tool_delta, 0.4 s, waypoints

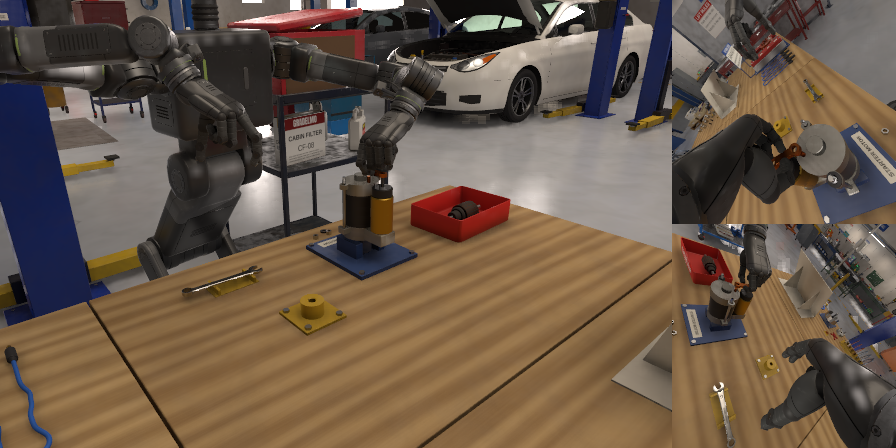R -198 231 871, 0 100 0, 97 0 -23, 92, tips 15 -7 124, 24 100 125, 6 100 125, -10 40 66, -22 39 59. L 78 315 1002, -4 100 -4, 76 6 65, 2, tips 18 -34 106, 18 -57 108, 6 -45 64, -10 -42 57, -22 -42 52. Base. Camera 1312, -1 39 92, 100 2 0

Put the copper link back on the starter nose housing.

R500500500t500500500i500500500m500500500r500500500l500500500 L500501516500500500498t501497498i501503498m500500500r500500500l500500500 B500500500
